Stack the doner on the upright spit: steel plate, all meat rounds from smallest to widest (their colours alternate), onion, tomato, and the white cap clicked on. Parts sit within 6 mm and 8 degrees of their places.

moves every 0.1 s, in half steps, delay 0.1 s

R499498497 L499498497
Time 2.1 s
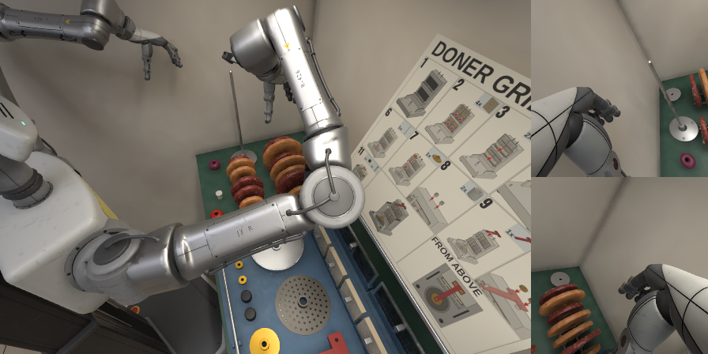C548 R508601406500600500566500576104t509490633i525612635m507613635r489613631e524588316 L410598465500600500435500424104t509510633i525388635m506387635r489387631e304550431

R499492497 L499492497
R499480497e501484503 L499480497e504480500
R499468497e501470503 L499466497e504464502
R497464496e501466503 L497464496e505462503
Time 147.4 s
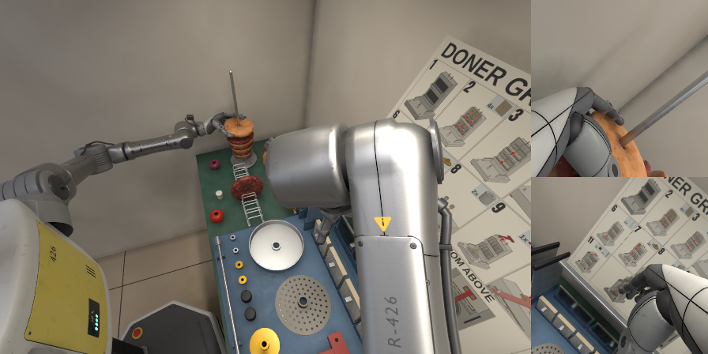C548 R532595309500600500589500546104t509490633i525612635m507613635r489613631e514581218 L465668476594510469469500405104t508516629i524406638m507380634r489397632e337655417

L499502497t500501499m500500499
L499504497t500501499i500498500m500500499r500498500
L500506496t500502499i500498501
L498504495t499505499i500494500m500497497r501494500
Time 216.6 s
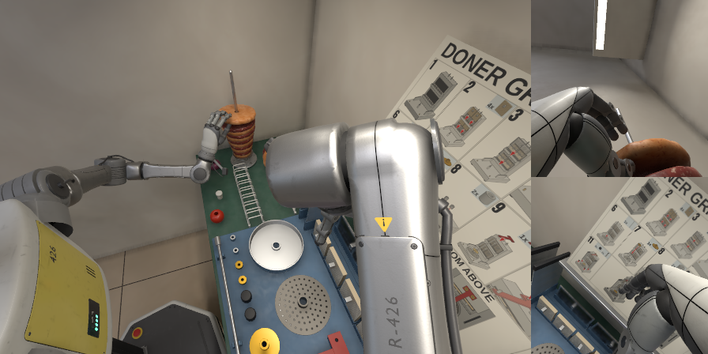C548 R532595309500600500589500546104t509490633i525612635m507613635r489613631e514581218 L458647455546495589500600506036t514478634i525426636m506427635r488426631e349667412

L478502444498500499500t501496500i500501500
L498502451486500497500t501494499i500503499m500501500
L528504463473500494500t500498500i500501500m501500500
L548506479467500493500
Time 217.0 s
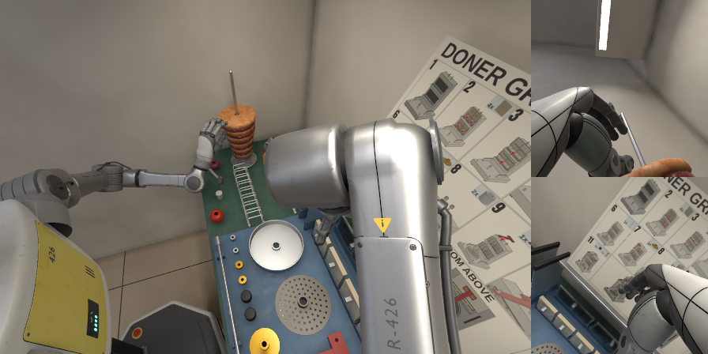C548 R532594309500600500589500546104t509490633i525612635m507613635r489613631e514581218 L457649445546501589501600499028t515472634i525428635m506427635r488426631e346671408

L556506490464500494500e569534479
L557506497463500496500
L556506501463500496500
L555508503463500496500
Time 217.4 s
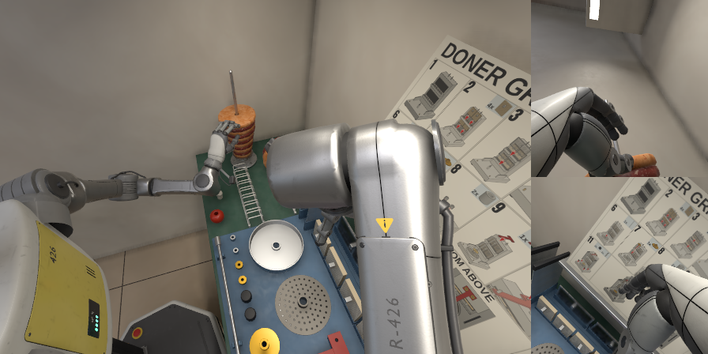C548 R532595309500600500589500546104t509490633i525612635m507613635r489613631e514581219 L469652444546523586505596472028t515472634i525427636m507427635r488426631e359679402

L554508505463498498500
L552508508463498498500
L552508513463498498500e575502484
L549508518463498498500e574494491
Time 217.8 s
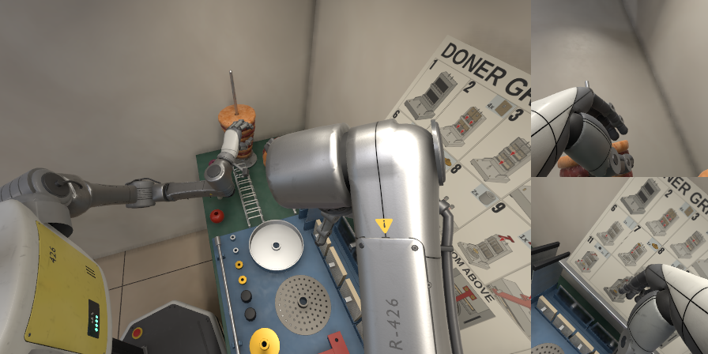C548 R532595309500600500589500546104t509490633i525612635m507613635r489613631e514581219 L481655445546545577507584447028t515472634i525427636m507427635r488426631e375683396

L549508523462498499500
L547510526462498502500
L545510530462498502500
L541510537461498504500
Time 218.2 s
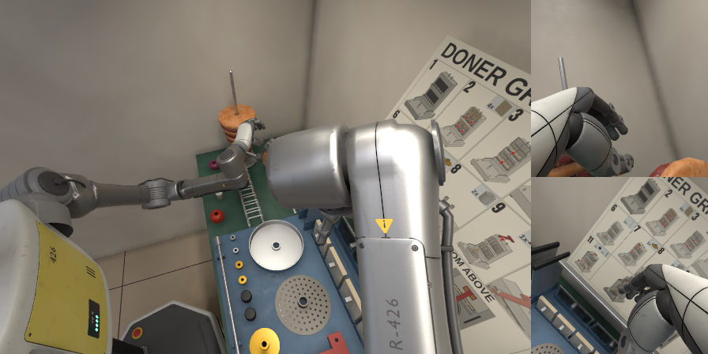C548 R532595309500600500589500546104t509490633i525612635m507613635r489613631e514581219 L493659450545565562508566425028t515472634i525427636m507427635r488426631e391682394

L538510539463498505500
L530508537465496506500e561460509
L526506532462496506500e559456512
L519504529462494506500
